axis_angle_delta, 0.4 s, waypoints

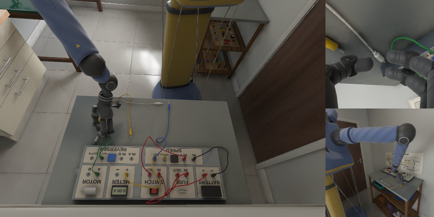R 607 -660 34, 44 -34 -83, 85 46 26, 19, tips 0 -22 158, 15 20 160, -15 20 160. Base. Camera 961 -482 793, -49 17 -86, 21 97 8

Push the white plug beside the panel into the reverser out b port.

position: 0.4 -0.4 -0.4; gripper: 1.9; thumb: 0.0 0.0 0.0; index: 0.0 0.0 0.0; middle: 0.0 0.0 0.0
base: 0.0 0.0 0.0
